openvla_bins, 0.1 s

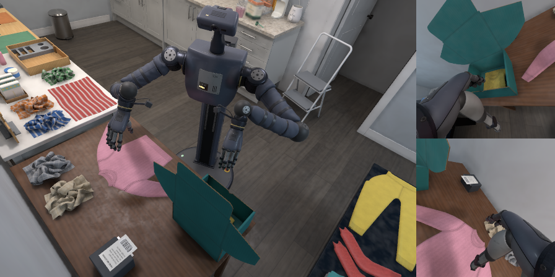R -373 5 1107, -11 70 71, -30 66 -69, 96, tips 15 -12 123, 21 105 125, 4 106 125, -13 107 122, -28 104 102. L 74 78 1083, -11 70 71, 30 -66 69, 96, tips 15 12 123, 21 -106 124, 4 -106 125, -12 -107 122, -28 -104 102. Base. Camera 1057, 11 -70 -71

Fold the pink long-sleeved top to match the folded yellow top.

128 128 128 128 128 128 255 128 128 128 128 128 128 128 128 128 128 128 128 128 128 128 127 128 128 128 128 128 255 128 128 128 128 128 128 128 128 128 128 128 128 128 128 128 128 128 116
